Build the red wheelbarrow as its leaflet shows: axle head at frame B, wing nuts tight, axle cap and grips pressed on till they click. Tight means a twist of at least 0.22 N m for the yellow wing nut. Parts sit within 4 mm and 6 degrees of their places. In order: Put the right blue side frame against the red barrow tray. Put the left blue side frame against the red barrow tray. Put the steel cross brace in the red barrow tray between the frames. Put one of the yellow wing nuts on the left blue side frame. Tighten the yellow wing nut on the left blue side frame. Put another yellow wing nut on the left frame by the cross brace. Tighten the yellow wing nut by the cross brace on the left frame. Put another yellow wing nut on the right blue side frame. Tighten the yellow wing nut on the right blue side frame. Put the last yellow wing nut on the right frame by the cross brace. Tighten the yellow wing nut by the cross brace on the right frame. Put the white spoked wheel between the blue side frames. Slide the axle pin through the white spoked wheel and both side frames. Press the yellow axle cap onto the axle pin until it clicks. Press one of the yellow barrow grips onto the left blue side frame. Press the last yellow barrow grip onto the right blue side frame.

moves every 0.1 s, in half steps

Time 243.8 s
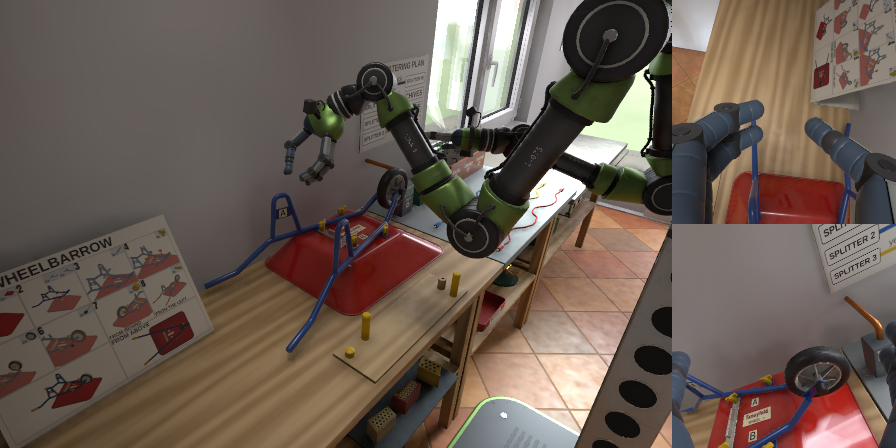C528 R563590547428521566568534565126t500415639i512584640m488584641e694600488 L479580458455577455422490561033t500526645i512476647m488476647e569598435

L499488498524492504500
hold
L502496499
hold
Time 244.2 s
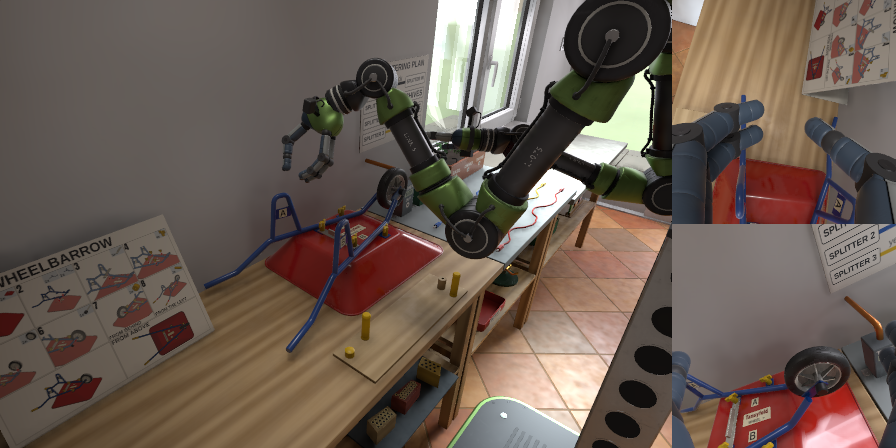C528 R563590547428521566568534565126t500415639i512584640m488584641e694600488 L479579458455581462420483557033t500526645i512476647m488476647e568598435

hold
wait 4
R504500500
hold
hold
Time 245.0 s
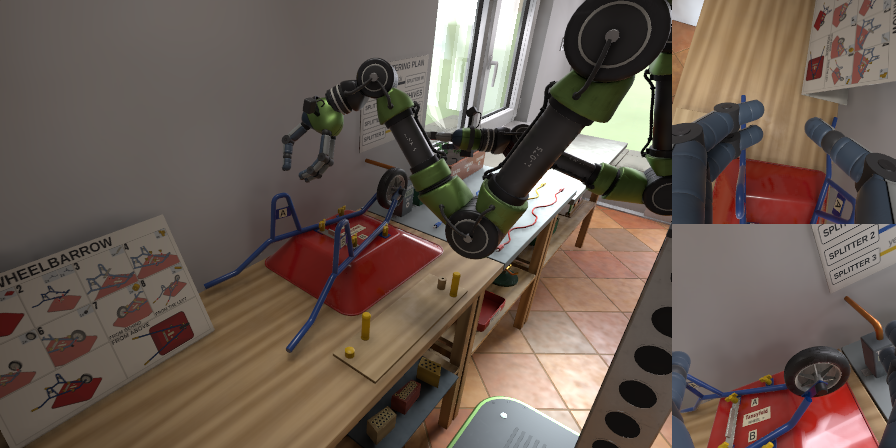C528 R563590547428521566568534565126t500415639i512584640m488584641e694600488 L479579457455581462420483557033t500526645i512476647m488476647e568598435

hold
hold
R502502499 L502502499
R502510499e498512501 L502510499e498510501
R502524499e498526501 L502524499e498524501
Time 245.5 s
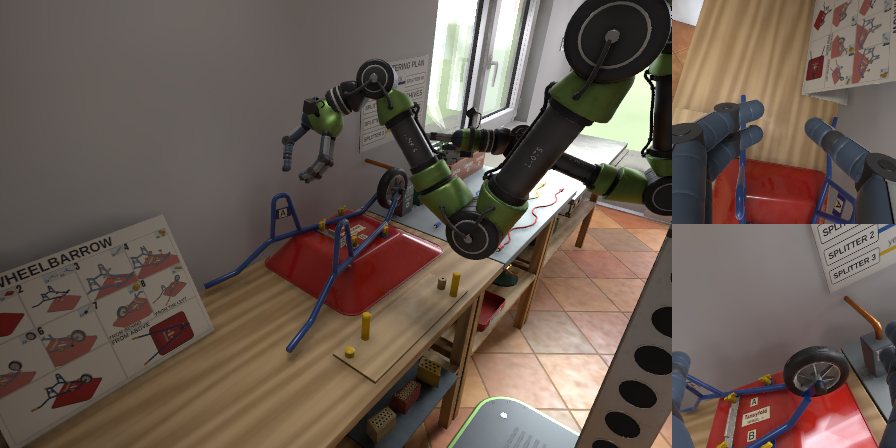C528 R563591547428521566568533565126t500415639i512584640m488584641e694600488 L479579457455581462420483557033t500526645i512476647m488476647e568598434

R501540497e498542501 L502538499e496540502
R502554499e500552500 L502554499e500552500
R502566499e500556500 L502566499e505560497
R502566499e500558500 L502566499e505560497
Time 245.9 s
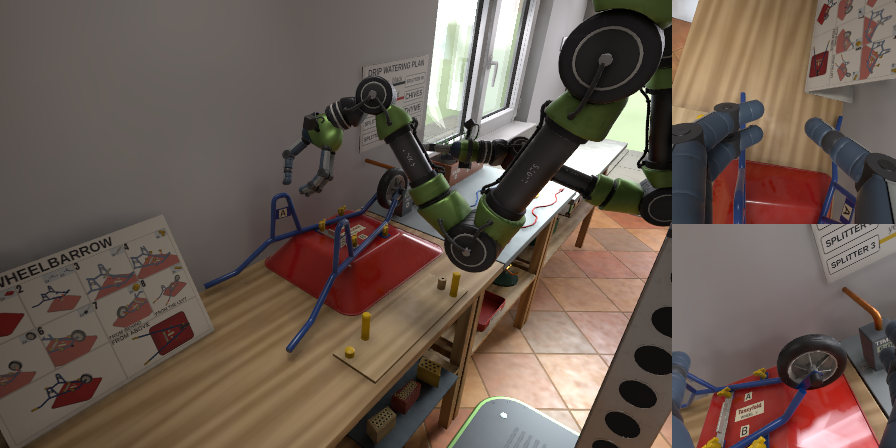C528 R563598547428521566568534565126t500415639i512584640m488584641e694607488 L479587458455581462420483557033t500526645i512476647m488476647e569605434

R502562499e500558500 L504562498e504560498
R502558499e500558500 L504558498e500558500
R502558499e500558500 L504558498e500558500
R502558499e500558500 L502558499e500558500
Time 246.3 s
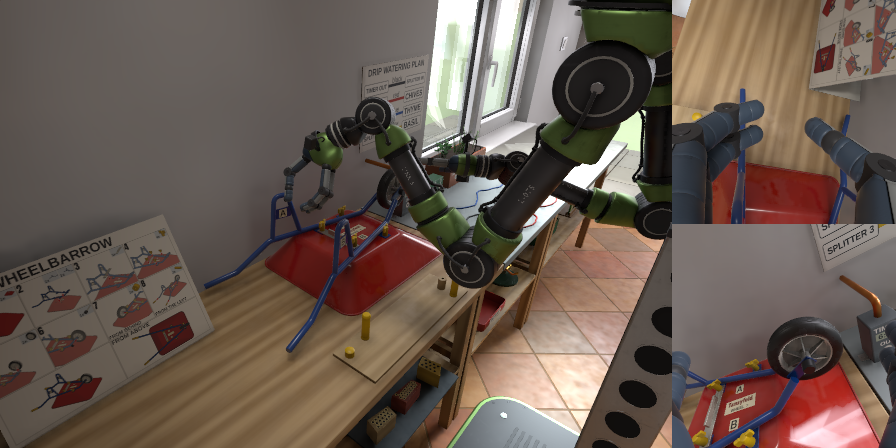C528 R563609547428521566568534565126t500415639i512584640m488584641e694616488 L479598457455581462420483557033t500526645i512476647m488476647e569614434

R502558499e500558500 L502558499e500558500
R502558499e500558500 L502558499e498558501
R502558499e500558500 L502556499e498558501
R502556499e500558500 L502554499e496556502
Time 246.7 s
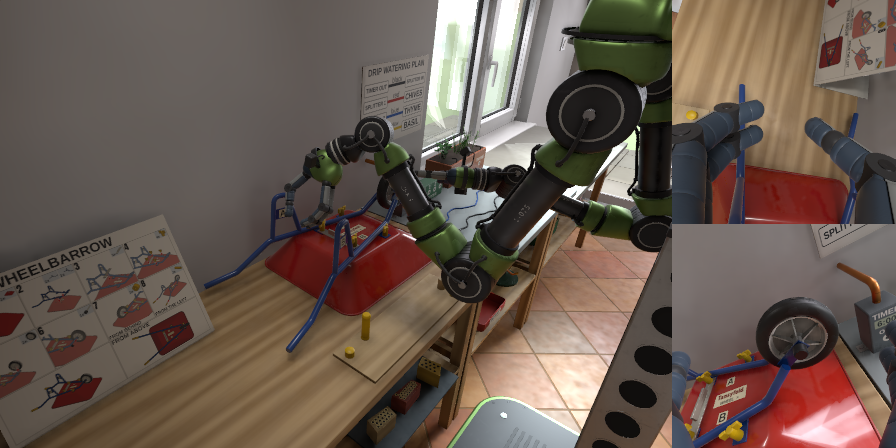C528 R563618547428521566568534565126t500415639i512584640m488584641e694625488 L479607458455581462420483557033t500526645i512476647m488476647e569624434

R502556499e500558500 L502554499e498556501
R502554499e498558501 L502554499e496556502
R502556499e500558500 L502556499e498558501
R502554499e498558501 L502554499e496558502
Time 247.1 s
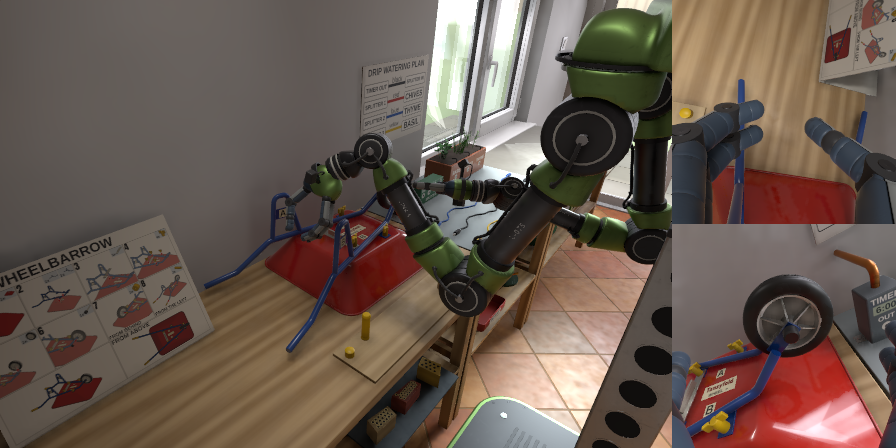C528 R563627547428521566568534565126t500415639i512584640m488584641e694634488 L479616458455581462420483557033t500526645i512476647m488476647e569632434

R502546499e498560501 L502546499e494556505
R502532499e496548502 L502534499e492544506
R502518499
hold
